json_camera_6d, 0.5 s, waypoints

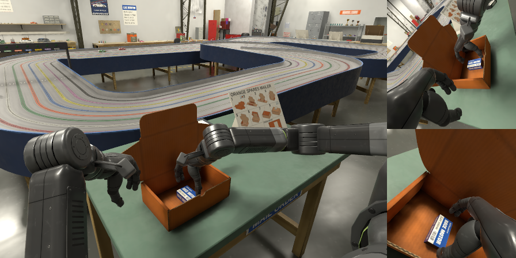R -15 177 740, -1 91 42, -62 -33 71, 77, tips 15 1 124, 24 93 126, 6 93 125, -10 40 66, -21 39 59. L -158 150 546, 3 85 53, -29 51 -81, 36, tips 15 -21 125, 24 -72 126, 7 -72 125, -10 -40 66, -22 -39 60. Base. Camera 534, 1 -91 -42
{"right": {"position": [-0.015, 0.177, 0.740], "rotation": [-0.782, 0.253, -0.570, -0.623, -0.330, 0.709], "gripper": 0.077, "thumb": [0.015, 0.001, 0.124], "index": [0.024, 0.093, 0.126], "middle": [0.006, 0.093, 0.125], "ring": [-0.010, 0.040, 0.066], "little": [-0.021, 0.039, 0.059]}, "left": {"position": [-0.158, 0.150, 0.546], "rotation": [0.957, 0.129, -0.260, -0.288, 0.515, -0.807], "gripper": 0.036, "thumb": [0.015, -0.021, 0.125], "index": [0.024, -0.072, 0.126], "middle": [0.007, -0.072, 0.125], "ring": [-0.010, -0.040, 0.066], "little": [-0.022, -0.039, 0.060]}, "base": [0.000, 0.000, 0.000]}

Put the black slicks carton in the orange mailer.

{"right": {"position": [0.031, 0.104, 0.736], "rotation": [-0.660, 0.346, -0.667, -0.751, -0.298, 0.589], "gripper": 0.096, "thumb": [0.015, -0.013, 0.124], "index": [0.024, 0.105, 0.125], "middle": [0.006, 0.106, 0.125], "ring": [-0.010, 0.040, 0.066], "little": [-0.021, 0.039, 0.059]}, "left": {"position": [-0.158, 0.150, 0.546], "rotation": [0.957, 0.130, -0.259, -0.289, 0.515, -0.807], "gripper": 0.036, "thumb": [0.015, -0.021, 0.125], "index": [0.023, -0.072, 0.126], "middle": [0.007, -0.072, 0.125], "ring": [-0.010, -0.040, 0.067], "little": [-0.022, -0.039, 0.060]}, "base": [0.000, 0.000, 0.001]}
